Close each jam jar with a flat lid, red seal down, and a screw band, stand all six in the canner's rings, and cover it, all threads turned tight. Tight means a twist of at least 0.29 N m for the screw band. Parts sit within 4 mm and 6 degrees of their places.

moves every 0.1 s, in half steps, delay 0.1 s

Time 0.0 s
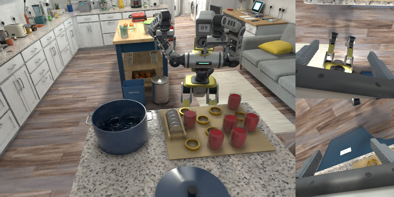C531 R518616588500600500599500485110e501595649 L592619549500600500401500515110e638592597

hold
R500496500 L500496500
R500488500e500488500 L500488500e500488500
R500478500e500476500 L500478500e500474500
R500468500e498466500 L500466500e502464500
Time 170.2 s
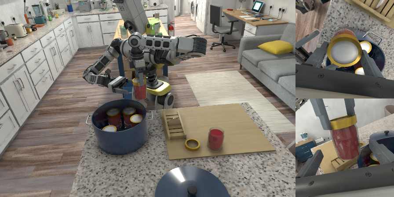C531 R469634494587500451451500413104e383651580 L476622490501600500529499404071e549579485

L440496532500492502500
L462496519
R502500500500500500460 L481496509500498502500
R502500500500500500460 L492496503
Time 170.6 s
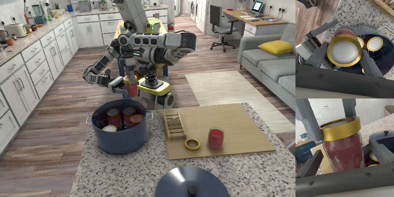C531 R468634494587500451451500413104e383651580 L466622496501600500534500406071e537573485

R500500500500500500460
R500500500500500500460
R502500500500500500490
R502500500500500500490
R500500502500500500490
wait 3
R502500500
hold
hold
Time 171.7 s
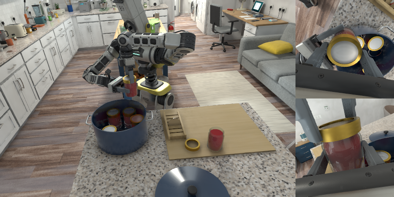C531 R469634494587500451451500413070e383651580 L465622496500600500534500406071e536573485

L498496500500542500500e500502498
L498496500500584500500
L498498502500598502500
L500498502500598502500e499518490
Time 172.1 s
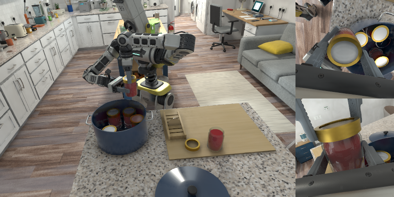C531 R469633494587500451451500413070e383651580 L465622496501600500495500400071e535574484

L500498502500598502500
L498498502500600500500
L498498502500600500500e495516491
L498498502500600502500
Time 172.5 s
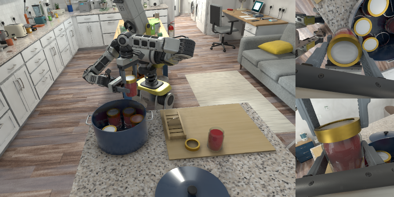C531 R469634494587500451451499413070e383651580 L465622496501600500428500430071e534578481

L500498502500600502500
L500498502500600502500e497514492
L498498502500600500500
L498496502500598500500
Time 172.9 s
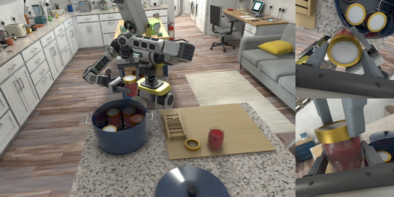C531 R469634494587501451451499413070e383651580 L465622496500600500401500488071e534582479

R498502498502500498500 L500498502500598502500e497516494
L500498502500596502500
L500496502500582500500
R498500498 L500496502500564500500
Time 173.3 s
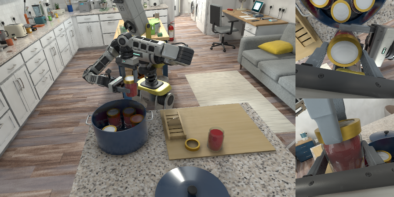C531 R469634494587501451451499413070e383651580 L465623496500600500419500558071e532586477

L500496502500546500500e502504498
L502496502500534500500
L502496502500526500500
L502496502500522500500
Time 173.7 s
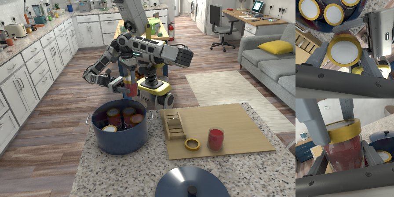C531 R469634494587500451451499413070e383651580 L465623496500600500446500584071e531587477

L502496502500520500500
L502496502500520500500
L502496502500520500500
L500496502500520500500
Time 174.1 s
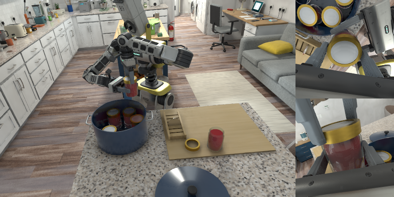C531 R469634494587500451451499413070e383651580 L465623496500600500461500592071e531588476

L500496502500520500500
L502496502500520500500
hold
hold
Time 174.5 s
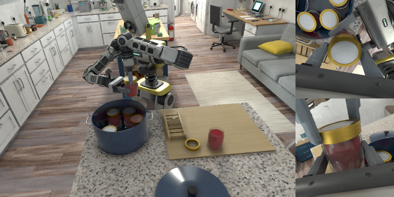C531 R469634494587500451451499413070e383651580 L465623496500600500476500597071e531589476

hold
L500496502502510500500e502494502
L500496502502518500500
L502496502500522500500
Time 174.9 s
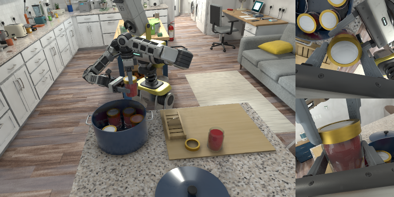C531 R469634494587500451451499413070e383651580 L465623496500600500479500598071e531589476

L502496502500522500500
R500500500500500500500 L500496500500496500500
hold
hold
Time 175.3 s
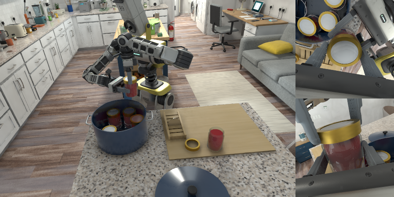C531 R469634494587500451451499413070e383651580 L465623496499600500486500599072e531589476

R500500500500502500500
hold
L500496500500498500500
L500498500500506500500
L500498500500512500500
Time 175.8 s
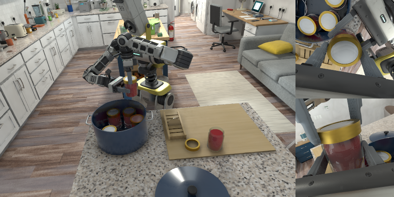C531 R469634494587500451451499413070e384651580 L465623496500600500485500599071e531589476

L500496502500516500500
L500496502500518500500
hold
hold
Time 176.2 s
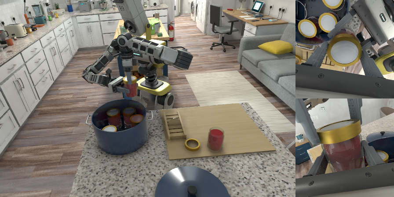C531 R468634493585500447447499415070e382650580 L464623496499600500492500600072e531590476

L500496502500510500500
hold
R503500504502492500534 L500498502500510500500
L500498502500510500500
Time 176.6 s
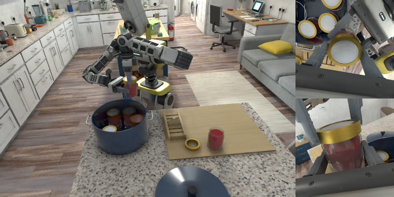C531 R469634494585500448448499415076e382650580 L464623496499600500494500600072e531590476

R500498502500496500500
L500496500500498500500
L500496500500496500500
R500500500
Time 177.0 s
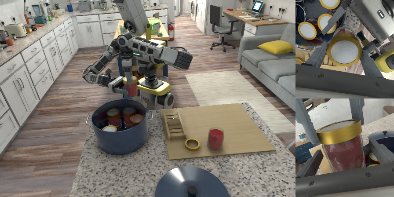C531 R469634494586500450450499414104e383651580 L465623496499600500497500600072e530590476

L500496500500498500500
hold
L500496500500498500500
hold
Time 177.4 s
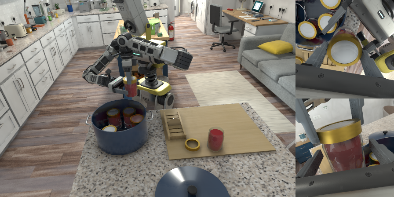C531 R469634494587500450450499413104e383651580 L464623496499600500496500600072e530590476

hold
R478500513
R449500529
R424500550
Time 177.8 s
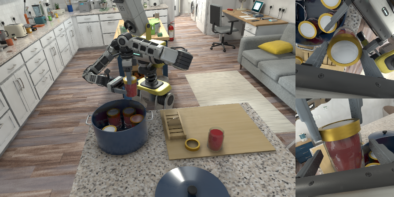C531 R467634495587500450450500413104e382651582 L465623496499600500495500600072e530590476

R410500568 L500498498498498500500
R413500588 L500498484498484500500
R421500601 L500498466500466500500
R428500608 L499498444500442500500e510496503
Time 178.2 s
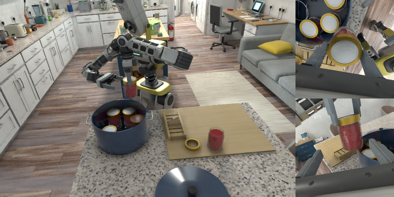C531 R447634512586500450450500414104e375653601 L464623493499600500487500599072e531590476

R432500610 L496498426500422500500e510494503
R433500608 L495496416500410500500e504496501
R437500601 L496498412500402500500e498498500
R452500581 L496498410500398500500e494496501
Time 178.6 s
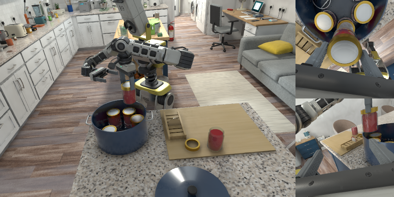C531 R431634536586501449449500414104e372648630 L464623477500600500432500573072e533590476

R469500557 L496498410500396500500e490494501
R484500528 L496498410500396500500
L494496410498398500500
L495496414498406500500
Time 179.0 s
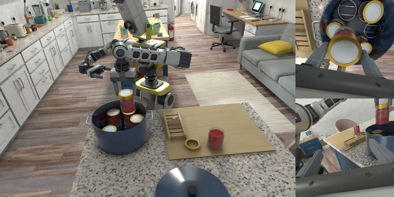C531 R425634546586500450450500414104e373641645 L463624457500600501400500503072e530589476

R500500500 L496498422500418500500
L496498442500440500500
L497498460498460500500
L498496482498480500500
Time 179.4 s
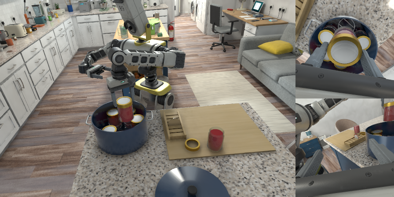C531 R425634546587500450450500413104e373641645 L462624441500600501413501450072e523589476

L497496496
hold
hold
hold
hold
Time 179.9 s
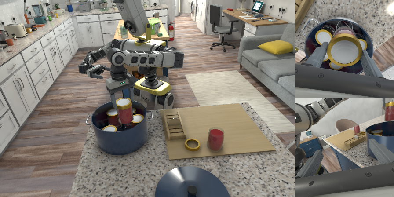C531 R425634546587500450450500413104e373641645 L462624440500600500416500445072e521589476

L500494502
hold
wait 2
L500524500
L502554500
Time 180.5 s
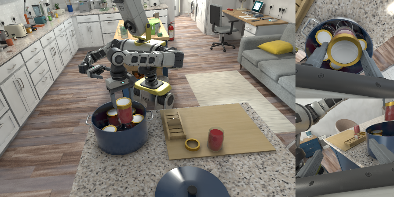C531 R425634546587500450450500413104e373641645 L462624440500600500416500446072e521589476

L504586497e523532493
L502602498e519538491
L502600502e511540490
L500586502e509534495
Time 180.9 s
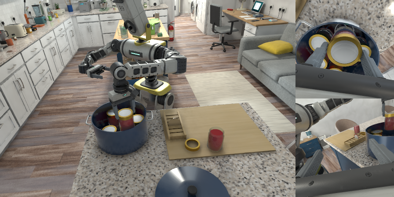C531 R425634546587500450450500413104e373641645 L462641439500600500416500446072e525596474

L500570500e503528496
L500556500e504524497
L500540502500502500500e502518498
L500530502500502500511e502508500
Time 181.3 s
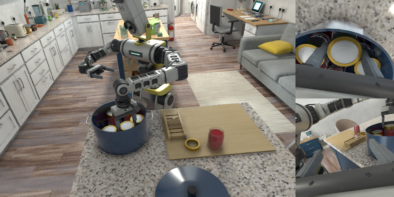C531 R425634546587500450450500413104e373641645 L462659439500600500416500446072e526603473

L500514502
L500504502
hold
L502502500
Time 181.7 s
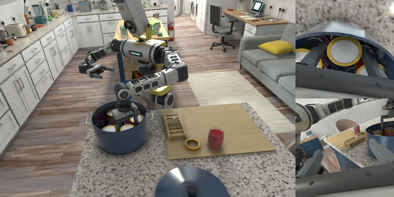C531 R425634546587500450450500413104e373641645 L462663440500600500416500446083e527604472

hold
hold
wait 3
L500500498
hold
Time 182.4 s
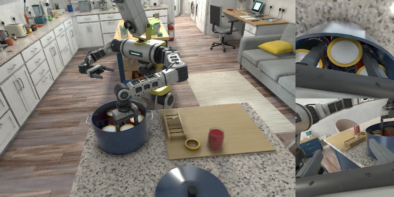C531 R425634546587500450450500413104e373641645 L463663440500600500416500446083e527604472

L500502500
hold
hold
L500474500
